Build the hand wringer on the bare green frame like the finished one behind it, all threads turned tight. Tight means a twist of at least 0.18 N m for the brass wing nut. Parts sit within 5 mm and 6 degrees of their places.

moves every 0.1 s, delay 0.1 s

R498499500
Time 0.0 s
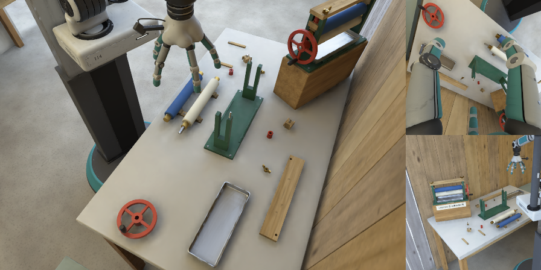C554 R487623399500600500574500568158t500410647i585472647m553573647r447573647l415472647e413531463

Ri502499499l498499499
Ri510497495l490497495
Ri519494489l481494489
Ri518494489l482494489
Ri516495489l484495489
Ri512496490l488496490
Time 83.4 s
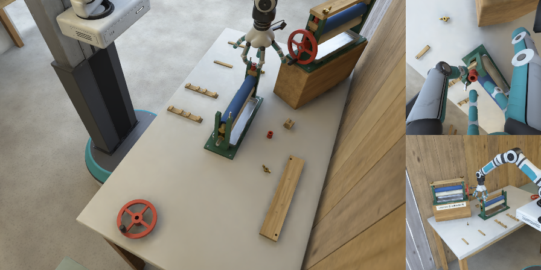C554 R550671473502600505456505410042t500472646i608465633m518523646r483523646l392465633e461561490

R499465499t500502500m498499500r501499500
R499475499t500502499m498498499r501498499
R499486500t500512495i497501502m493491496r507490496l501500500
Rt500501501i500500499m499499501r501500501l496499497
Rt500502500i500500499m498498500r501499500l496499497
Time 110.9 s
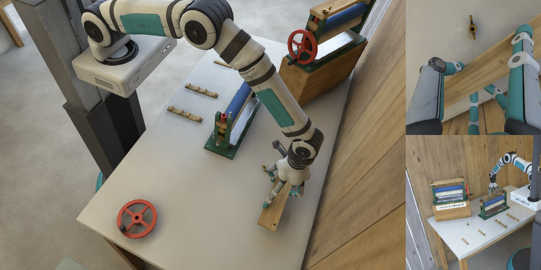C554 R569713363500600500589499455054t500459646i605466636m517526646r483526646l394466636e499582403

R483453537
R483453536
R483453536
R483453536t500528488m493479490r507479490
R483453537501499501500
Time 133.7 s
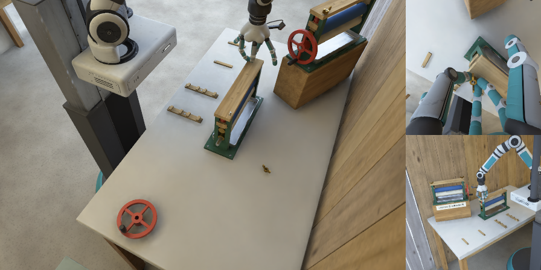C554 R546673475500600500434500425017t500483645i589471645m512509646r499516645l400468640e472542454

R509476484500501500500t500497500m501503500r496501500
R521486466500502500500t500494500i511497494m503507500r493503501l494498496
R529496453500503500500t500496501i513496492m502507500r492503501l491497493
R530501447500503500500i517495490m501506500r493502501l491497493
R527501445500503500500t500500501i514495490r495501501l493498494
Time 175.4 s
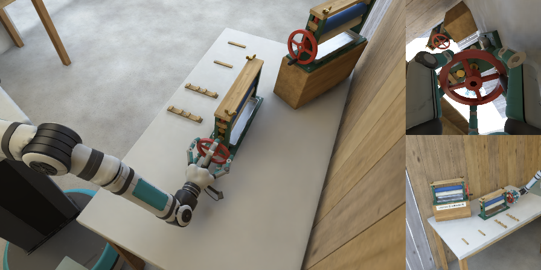C554 R509710387543500590411516543119t500432647i565479647m540555647r461554647l434479647e415633338

R501498506
hold
hold
R503498508
R507498516
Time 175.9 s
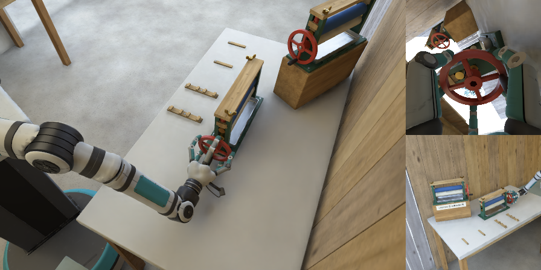C554 R510710390544499590411516543119t500432647i565479647m540555647r461554647l434479647e415635340

R506498517
R503498511
hold
R500498501
R499498500
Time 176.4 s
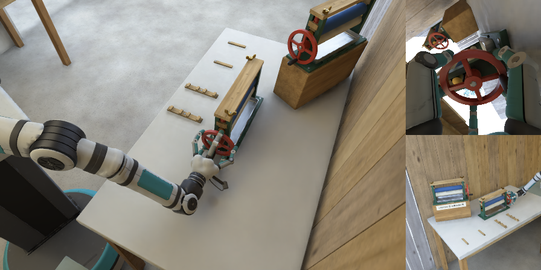C554 R513710396543499590411516543119t500432647i565479647m540555647r461554647l434479647e414637343

hold
Rt500524499i464515495m481468495r521469495l536512496
R498498499t500509500i486506500m493487500r508488500l514505500
Rt500499500i500500501m500500501r500500501l500500501
R498498499i501500500m500501500r499500500l499500500
Rr499500500
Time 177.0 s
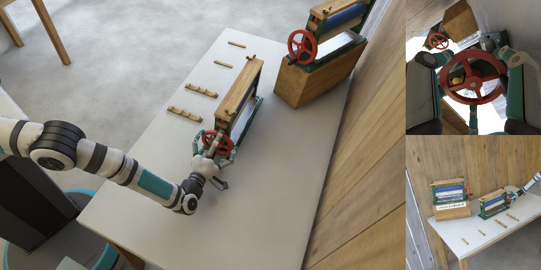C554 R513710396544499590411516543123t500430647i567478647m541556647r460556647l433478647e414637342

Rt500499500i500501500m499500500r499500500l499500500
Rt500498500i501500500m501501500r498501500l498499500
Rt500493500i505498500m503504500r496505500l494498500
R498498499t500491500i509497500m506508500r494508500l491497500
R494499491t500492500i510497500m506508500l492497500
R489499481i505499500m503504500l496498500
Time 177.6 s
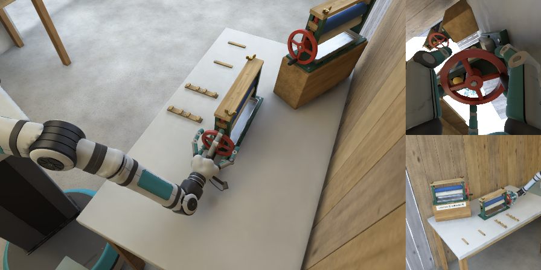C554 R513710395543499590411516543138t500422647i574476647m546563647r455562647l425476647e415636342

R487496473499501500500i500500499
R486493470499503500500i498501500l501500500
R488488470500508500500
R490484471500511500500
R493483475500511499500
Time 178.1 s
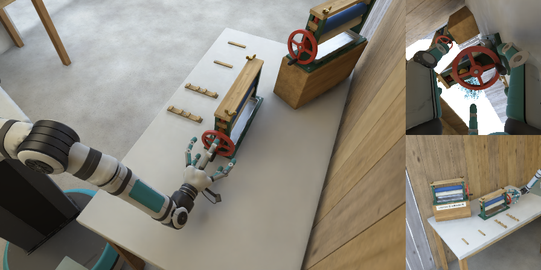C554 R507707380551500586415516550144t500419647i576476646m547565647r453564647l424475647e415622334

R494486479500509499500
R496491488500506500500
hold
hold
hold
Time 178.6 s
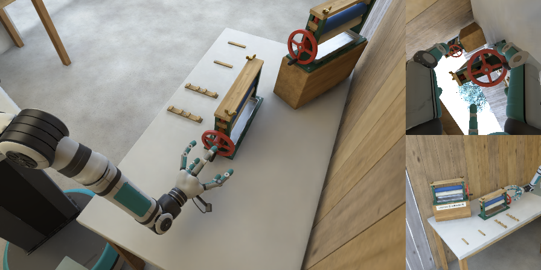C554 R506702373561500579422517560144t500419647i576476647m547565647r453564647l424475647e415615332

hold
hold
hold
hold
hold
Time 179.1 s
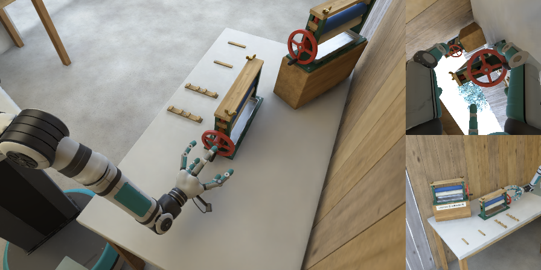C554 R506702373561500580422517560144t500419647i576476647m547565647r453564647l424475647e415615332

hold
hold
hold
hold
hold
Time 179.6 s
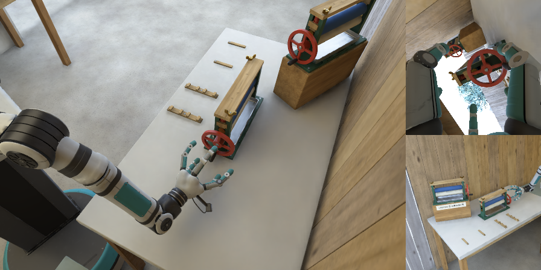C554 R506702373561500580422517560144t500419647i576476647m547565647r453564647l424475647e415615332

done
